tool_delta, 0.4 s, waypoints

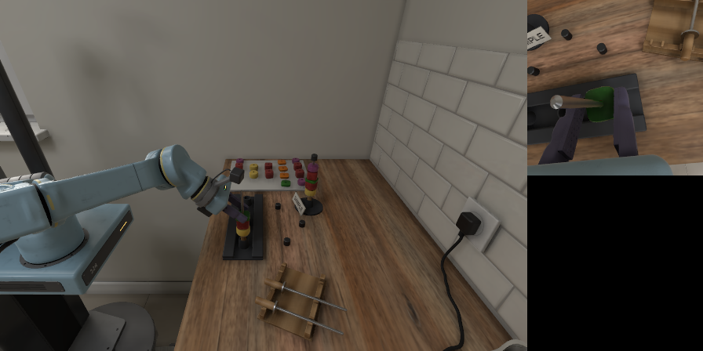R -49 388 479, 74 67 0, 0 0 -100, 32. Camera 503, 0 50 87, 100 -1 0

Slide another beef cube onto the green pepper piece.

R499501499500500500513
